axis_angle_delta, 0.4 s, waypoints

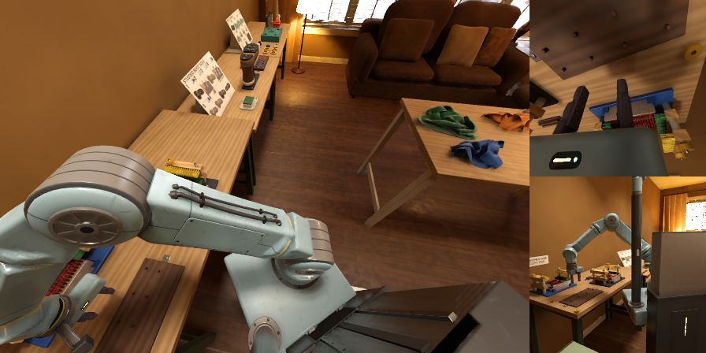R 194 540 902, 0 -1 -100, -66 75 -1, 44. Camera 4 150 1463, 52 -28 -81, -47 -88 0

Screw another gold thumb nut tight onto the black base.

position: -5.7 7.1 -2.4; rotation: 0.01 0.00 1.00 32.7
